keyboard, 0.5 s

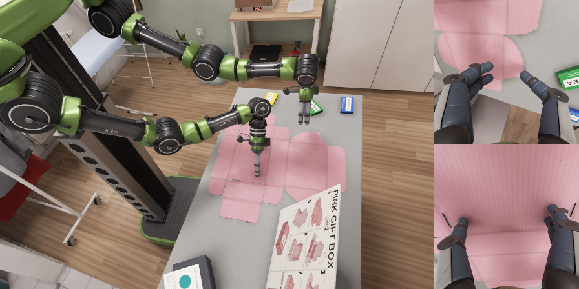R 10 873 588, 0 100 0, 24 0 97, 126, tips 0 -76 145, 12 75 146, -12 74 146. L 204 774 694, -4 96 -29, 30 29 91, 45, tips 0 32 145, 12 -31 147, -12 -31 147. Base. Camera 1769, -15 78 61, 98 19 0

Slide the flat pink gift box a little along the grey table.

R> a5 w1 x1 thumb 0 1 2 index 0 -1 1 L> x1
